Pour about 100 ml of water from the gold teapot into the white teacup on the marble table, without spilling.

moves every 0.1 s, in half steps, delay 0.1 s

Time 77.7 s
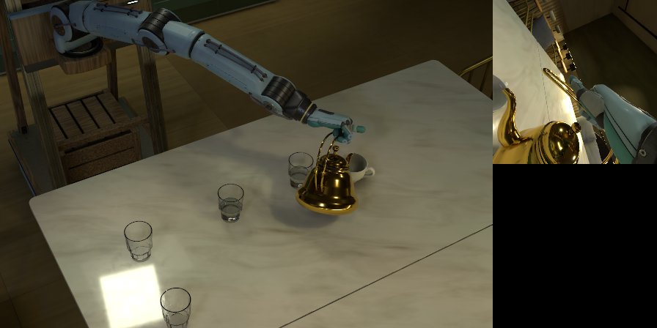C542 R578795588538574445589455500000t563596579i523546556m505544553r488542553l471547572e453753663

R498490512488500509500
R497492510491500509500
hold
hold
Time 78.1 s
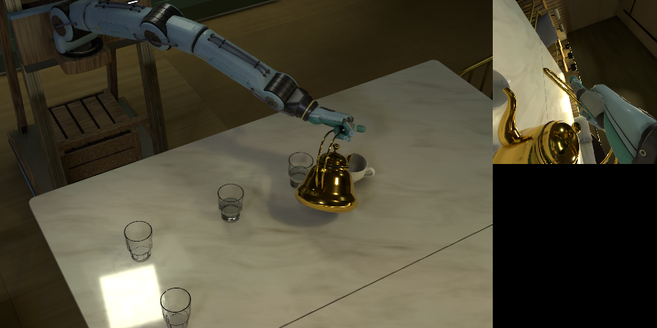C542 R579795590535572440591458503000t563597579i523546556m505544553r488542554l471547572e454750666

hold
hold
hold
R496490503
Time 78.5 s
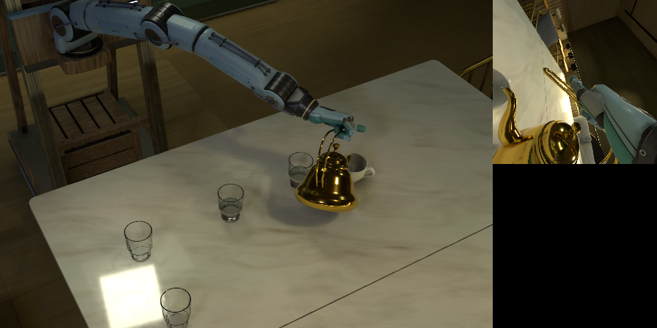C542 R579795590535572440591458503000t563597579i523546556m505544553r488542554l471547572e455750666

hold
hold
hold
hold
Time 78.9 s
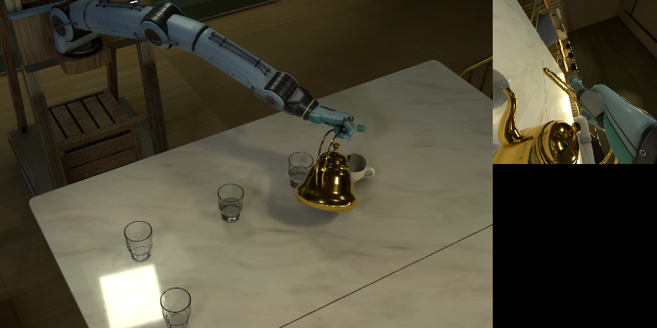C542 R579795590535572440591458503000t563597579i523546556m505544553r488542554l471547572e455750666

hold
R498490504495500504500
R498490504493500505500
R497490505
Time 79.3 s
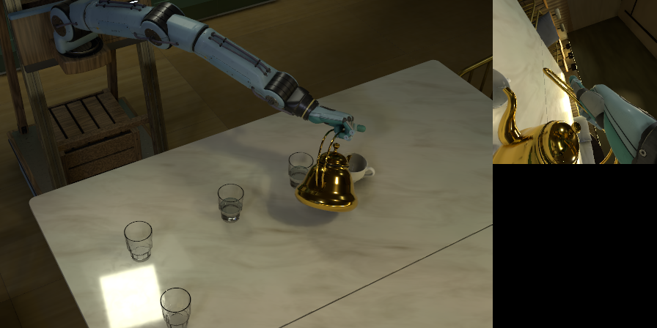C542 R579795590535572440591459503000t563597579i523546556m505544553r488542554l471547572e455750667

R497490505493500505500
hold
hold
hold
